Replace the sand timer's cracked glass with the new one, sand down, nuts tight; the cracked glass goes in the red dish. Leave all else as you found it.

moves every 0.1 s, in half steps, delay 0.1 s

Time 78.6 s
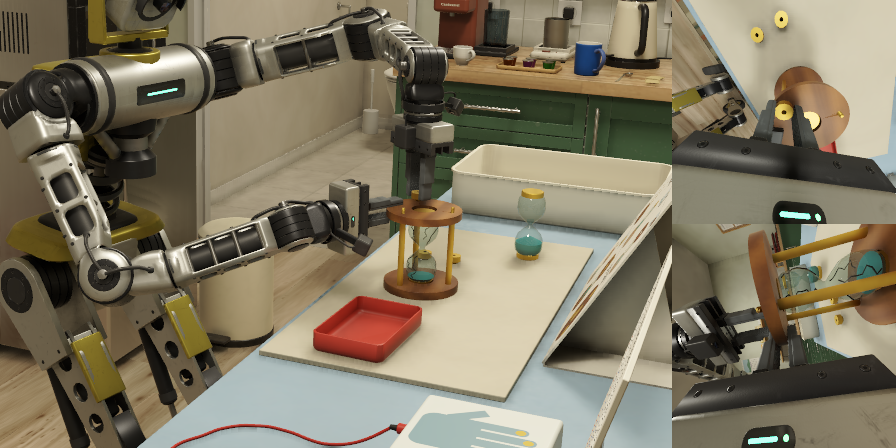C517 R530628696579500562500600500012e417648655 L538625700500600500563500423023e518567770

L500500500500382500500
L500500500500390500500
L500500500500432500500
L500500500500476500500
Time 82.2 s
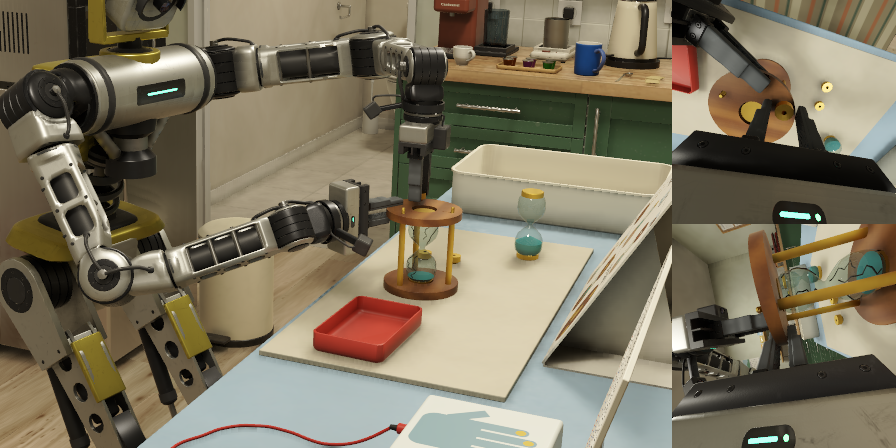C517 R530628696579500562500600500012e417648655 L538625700501600500545500589034e520576770

L500500500501610501466
L499498499500570500500
L500500500
hold
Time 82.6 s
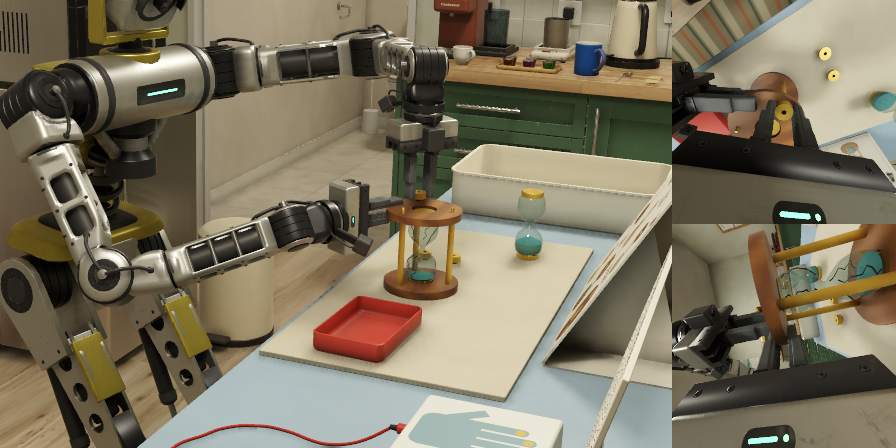C517 R530628696579500562500600500012e417648655 L538625700500600500589500545024e520576770

L500500500500492500500
L500500500500450500500
L500500500500406500500
L500500500500386500500
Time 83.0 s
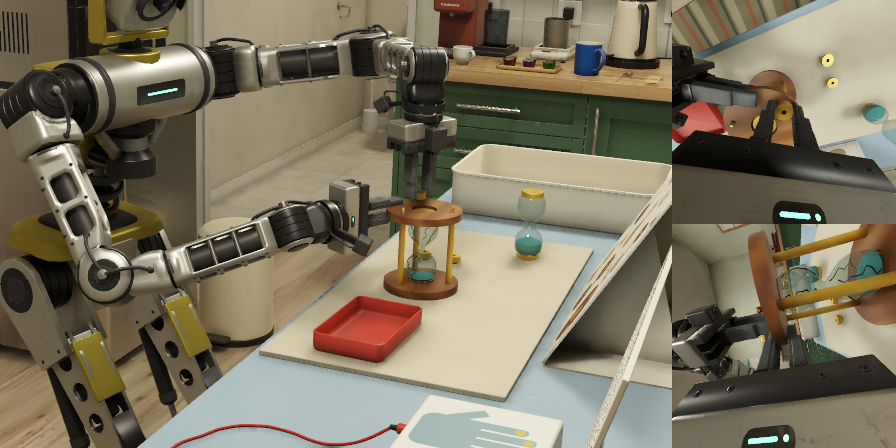C517 R530628696579500562500600500012e417648655 L538625700500600500575500567024e520576770

L500500500501382499500
L500500500501382499500
L500500500501382499500
L500500500500382500500
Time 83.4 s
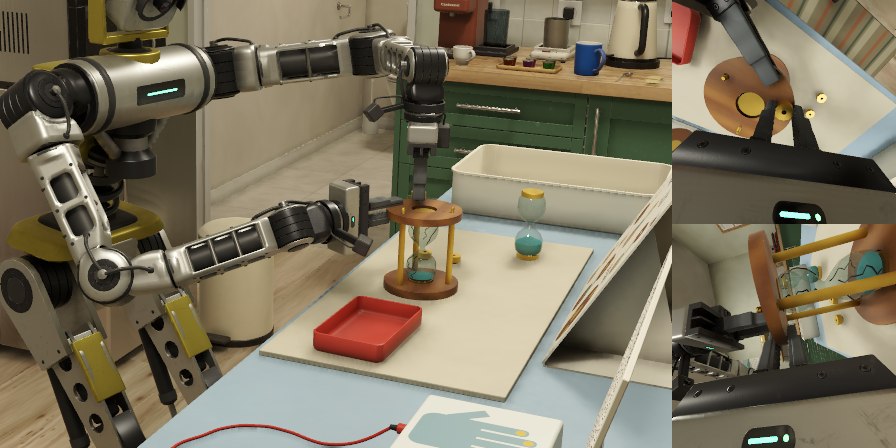C517 R530628696579500562500600500012e417648655 L538625700500600500496500600024e520576770

L500500500500382500500e499488499
L500500500501382499500
L500500500501382499500
L500500500500382500500
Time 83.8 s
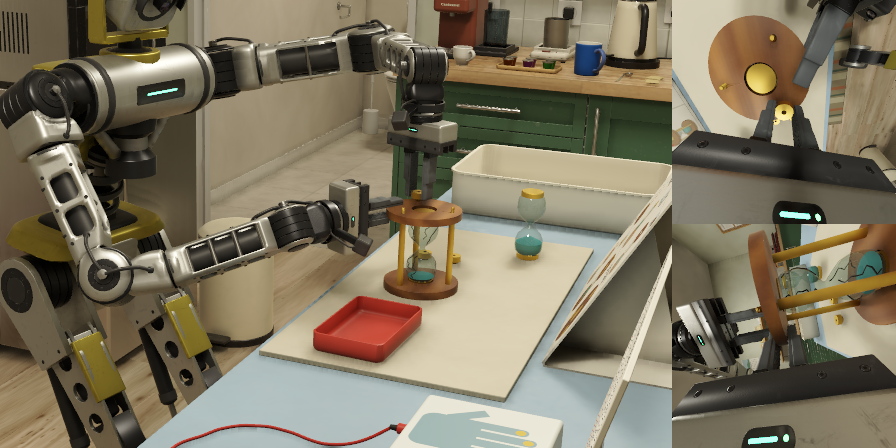C517 R530628696579500562500600500012e417648655 L538625700500600500420500559024e520574770

L500500500500382500500
L500500500500382500500
L500500500500382500500e497486500
L500500500501382499500
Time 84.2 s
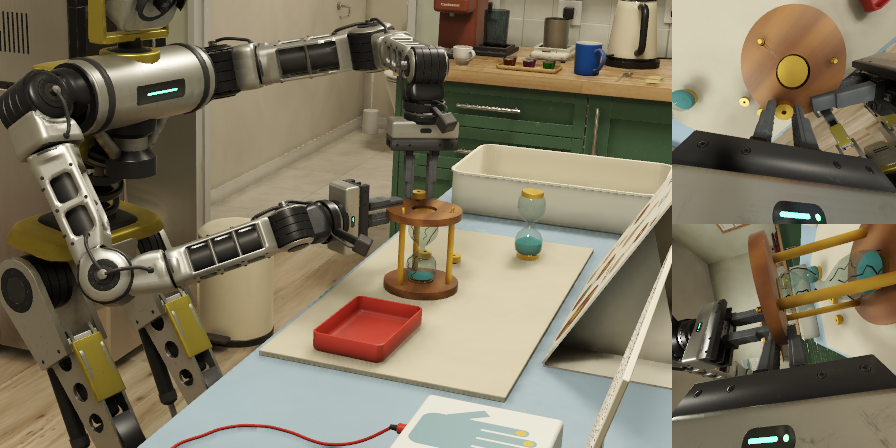C517 R530628696579500562500600500012e417648655 L538625700500600500403500475023e519573770

L500500500501382499500
L500500500500382500500
L500500500500382500500
L500500500501382499500
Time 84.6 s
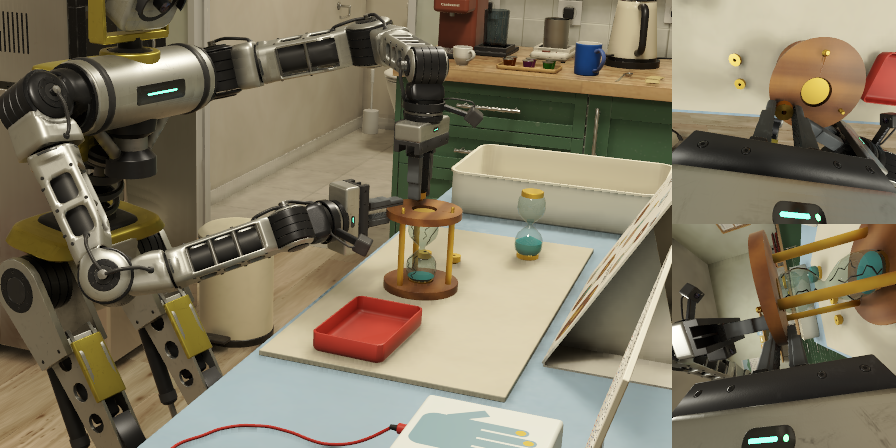C517 R530628696579500562500600500012e417648655 L538625700500600500459500409023e519571770

L500500500501382499500
L500500500500382500500e497486497
L500500500500382500500
L500500500501382501500
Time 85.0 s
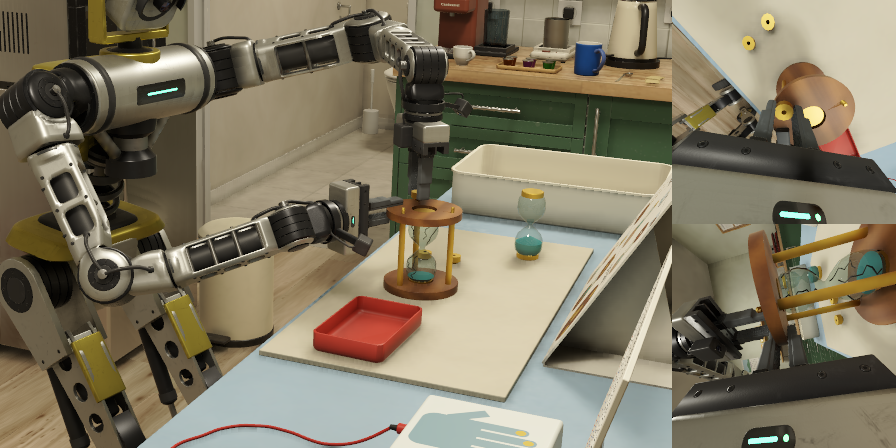C517 R530628696579500562500600500012e417648655 L538625700500600500545500411023e518568770

L500500500501382501500
L500500500501382499500
L500500500501390499500
L500500500500432500500
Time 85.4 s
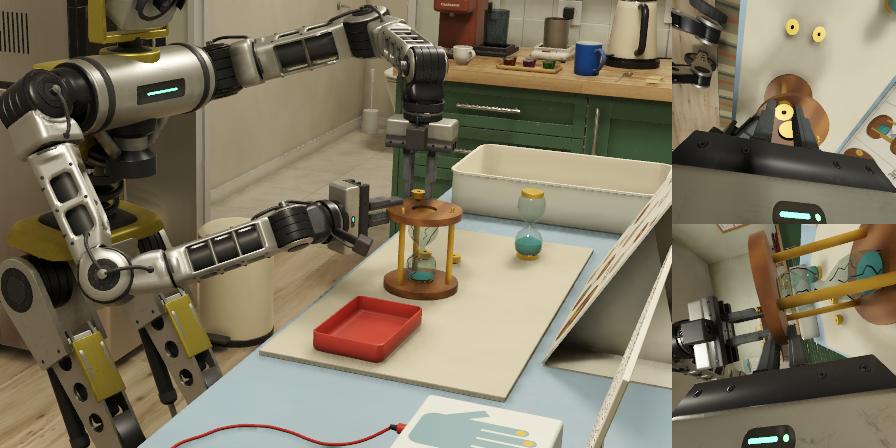C517 R530628696579500562500600500012e417648655 L538625700500600500598500478023e518566770

L500500500500476500500
hold
hold
L500500500500500500511
hold
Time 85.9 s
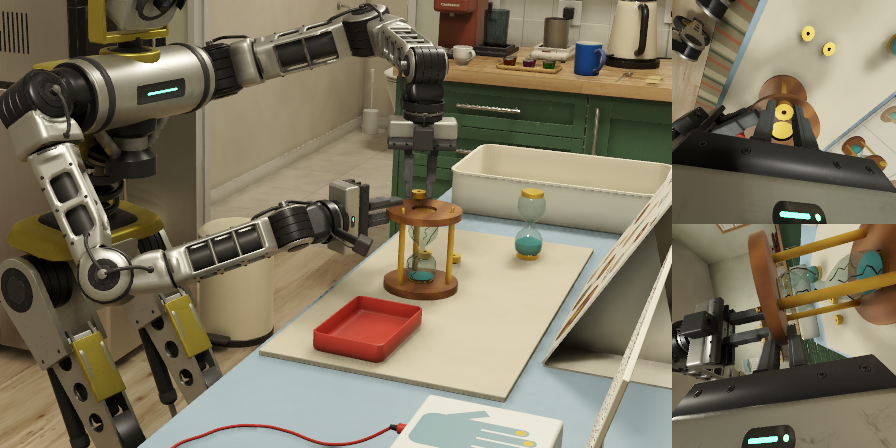C517 R530628696579500562500600500012e417648655 L538625700500600500600500498023e517565769

hold
hold
L500500500500508500500
L500500500500550500500e499498501
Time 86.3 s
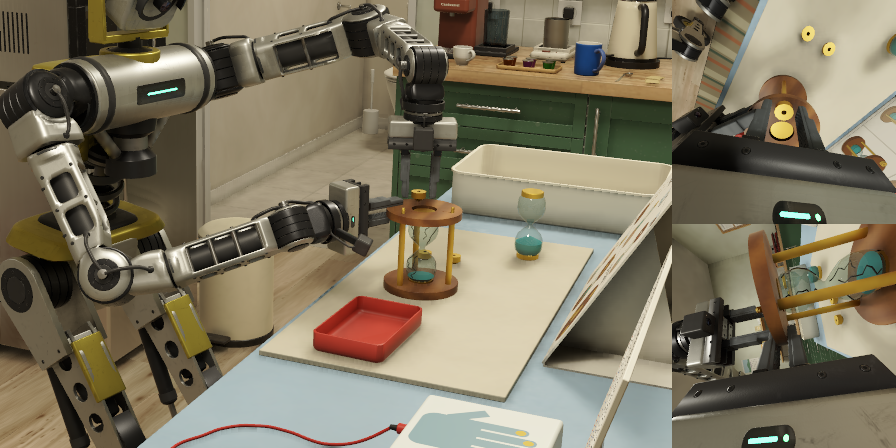C517 R530628696579500562500600500012e417648655 L538625700500600500600500498034e517566769

L500500500500592500500
L500500500499612501500
L500500500499616501500
L500500500500616500500
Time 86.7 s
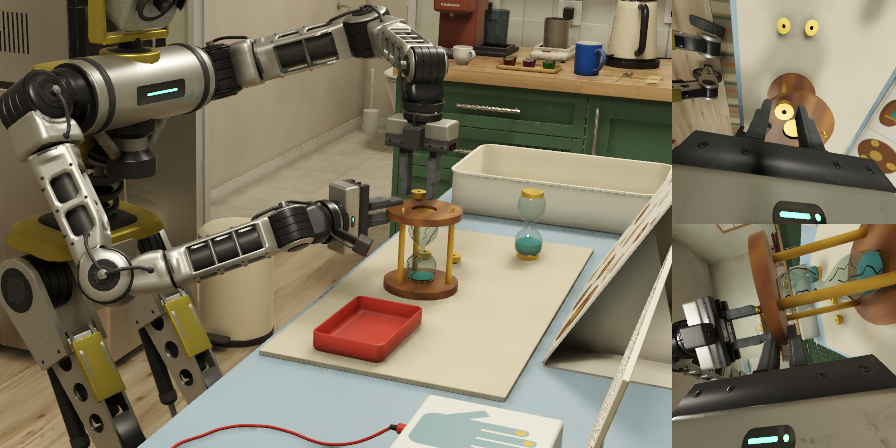C517 R530628696579500562500600500012e417648655 L538625700500600500583500444034e518567770

L500500500500616500500
L500502500500616500500
L500500500500616500500
L500500500500616500500e501504499
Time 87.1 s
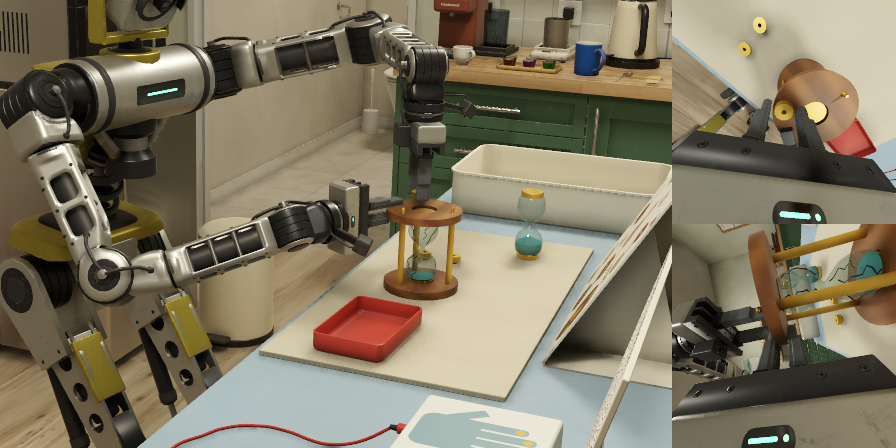C517 R530628696579500562500600500012e417648655 L538625700500600500510500400034e519570770

L500500500500616500500
L500500500499616501500
L500500500499616501500
L501500501500616500500
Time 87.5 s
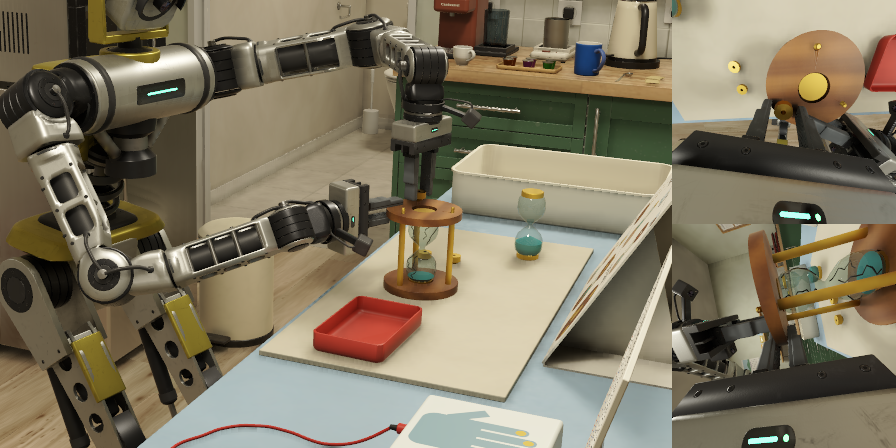C517 R530628696579500562500600500012e417648655 L538625700500600500422500437034e519572770

L500500500500608500466
L500500500500568500500
hold
L500500500500504500500
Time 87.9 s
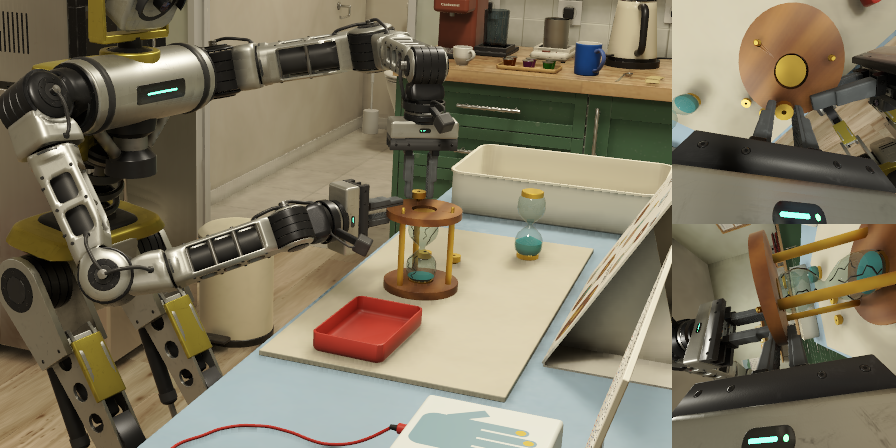C517 R530628696579500562500600500012e417648655 L538625700500600500400500494024e519573770

L500500500500492500500
L500500500500450500500e497490500
L500500500500408500500
L500500500500388500500
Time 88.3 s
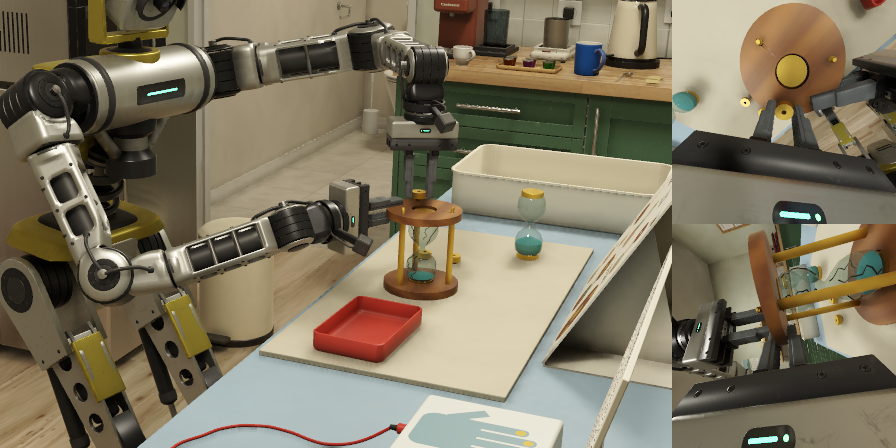C517 R530628696579500562500600500012e417648655 L538625700500600500402500480024e519572770

L500500500500384500500
L500500500501384499500
L500500500501384499500
L500500500501384499500e497488500
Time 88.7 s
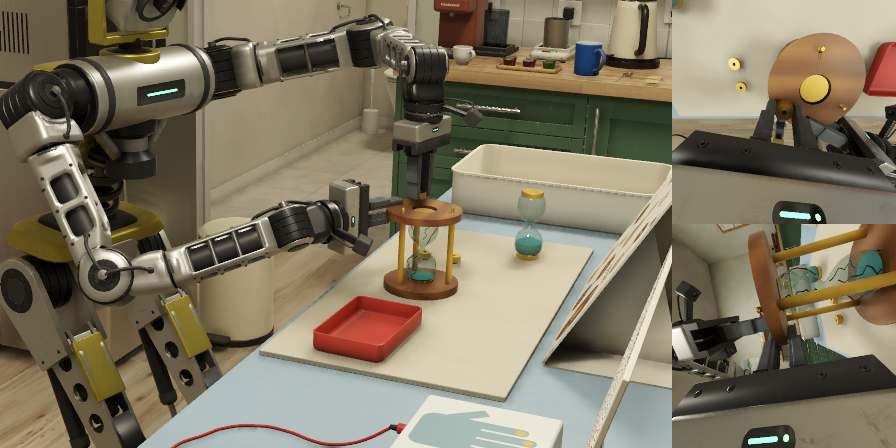C517 R530628696579500562500600500012e418648655 L538625700500600500451500413024e519571770

L500500500501384499500
L500500500501384499500
L500500500501384499500
L500500500500384500500e496484496
